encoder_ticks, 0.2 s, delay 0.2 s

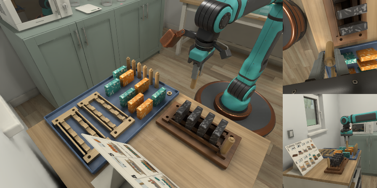R joints 10 -3 97 0 86 77, 621 -100 1019, 0 -1 -100, 100 6 0, 21. Camera 1153 128 1436, -50 -51 -70, -71 71 -1
2162,2016,3148,2044,3024,2922,21

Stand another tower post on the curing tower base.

2026,2024,3132,2043,3034,3052,0
